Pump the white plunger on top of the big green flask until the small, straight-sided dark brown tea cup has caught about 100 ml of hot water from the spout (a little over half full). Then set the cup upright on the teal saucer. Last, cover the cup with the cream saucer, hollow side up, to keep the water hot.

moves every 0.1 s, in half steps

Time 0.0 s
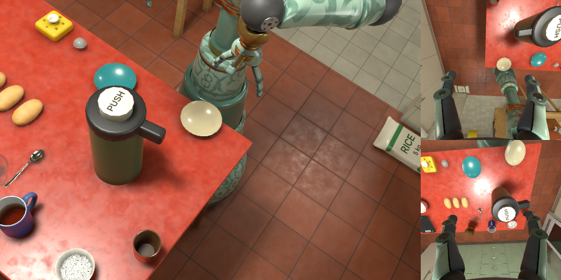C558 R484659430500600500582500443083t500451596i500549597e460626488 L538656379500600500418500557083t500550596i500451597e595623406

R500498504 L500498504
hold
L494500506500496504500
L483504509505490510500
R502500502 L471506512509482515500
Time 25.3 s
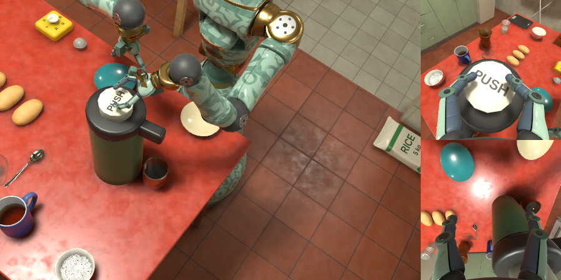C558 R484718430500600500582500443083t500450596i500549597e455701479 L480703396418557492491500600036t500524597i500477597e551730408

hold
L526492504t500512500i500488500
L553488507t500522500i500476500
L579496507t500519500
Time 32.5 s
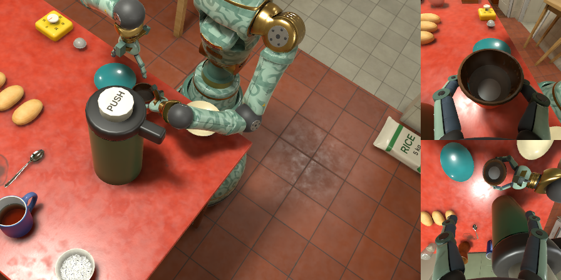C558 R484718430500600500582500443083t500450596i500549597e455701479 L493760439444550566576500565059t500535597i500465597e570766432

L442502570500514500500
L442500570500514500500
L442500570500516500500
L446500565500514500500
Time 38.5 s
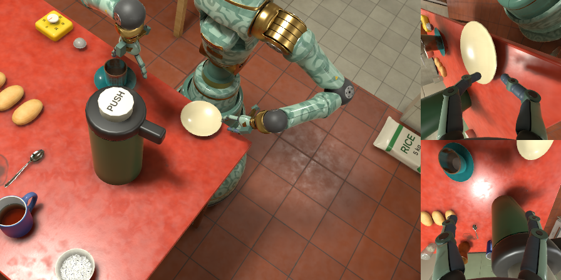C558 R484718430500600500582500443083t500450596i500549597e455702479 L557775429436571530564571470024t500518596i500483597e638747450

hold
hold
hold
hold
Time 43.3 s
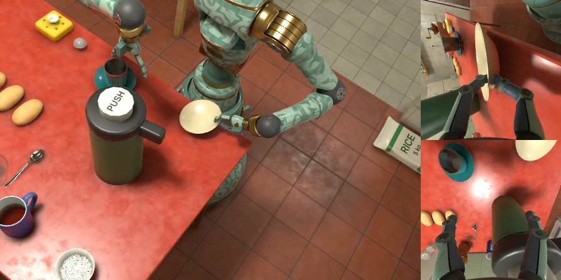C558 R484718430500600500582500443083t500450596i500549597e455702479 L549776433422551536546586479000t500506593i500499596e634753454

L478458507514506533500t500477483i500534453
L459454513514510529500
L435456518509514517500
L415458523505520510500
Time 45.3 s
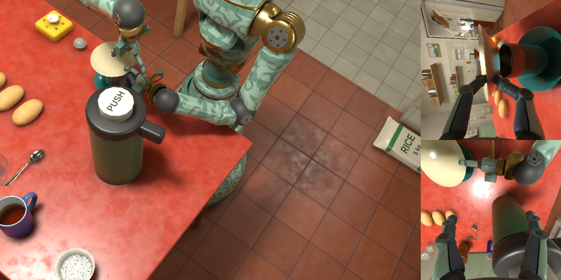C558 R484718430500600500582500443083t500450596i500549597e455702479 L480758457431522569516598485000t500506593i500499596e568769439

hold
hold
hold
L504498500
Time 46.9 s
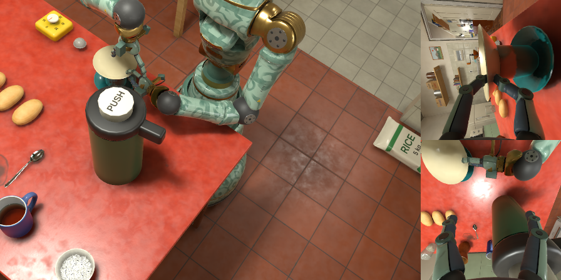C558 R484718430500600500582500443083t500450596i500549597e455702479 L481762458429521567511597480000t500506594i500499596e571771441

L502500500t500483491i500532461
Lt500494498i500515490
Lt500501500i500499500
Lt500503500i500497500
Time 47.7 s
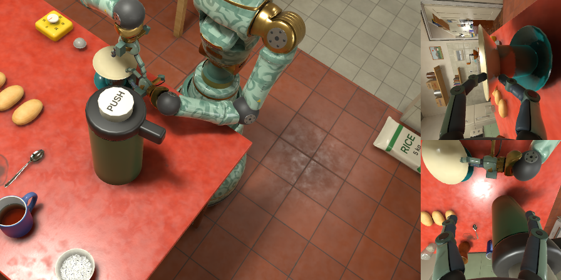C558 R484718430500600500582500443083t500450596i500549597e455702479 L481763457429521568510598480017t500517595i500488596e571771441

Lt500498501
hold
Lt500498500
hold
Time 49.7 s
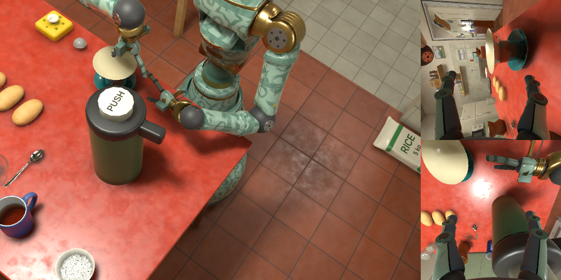C558 R484718430500600500582500443083t500450596i500549597e455702479 L497755443429521568510598480083t500550596i500451597e583769434

L500498502
hold
hold
hold
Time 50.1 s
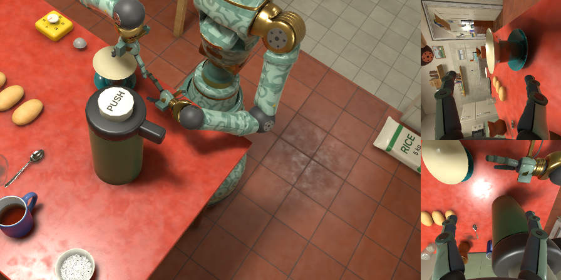C558 R484718430500600500582500443083t500450596i500549597e455702479 L496755443429521568510598480083t500550596i500451597e583769434

hold
hold
hold
hold
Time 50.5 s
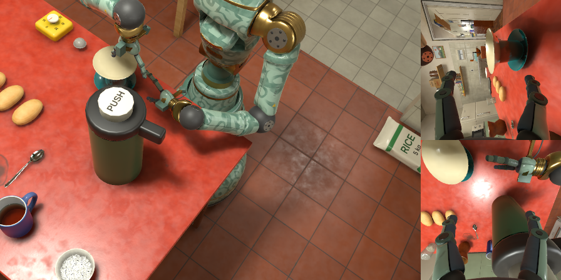C558 R484718430500600500582500443083t500450596i500549597e455702479 L496755443429521568510598480083t500550596i500451597e582769434

hold
hold
hold
hold
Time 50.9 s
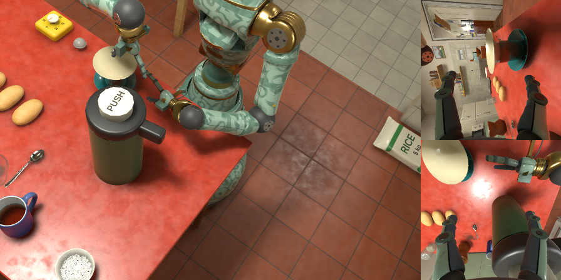C558 R484718430500600500582500443083t500450596i500549597e455702479 L496755443429521568510598480083t500550596i500451597e582769434

hold
hold
hold
hold
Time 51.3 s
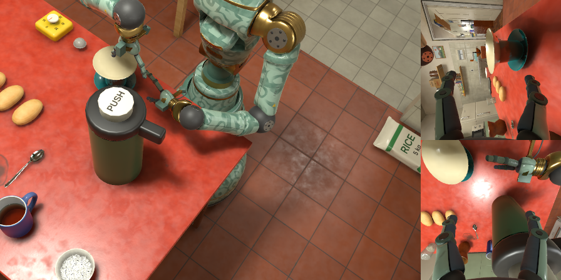C558 R484718430500600500582500443083t500450596i500549597e455702479 L496755443429521568510598480083t500550596i500451597e583769434

done
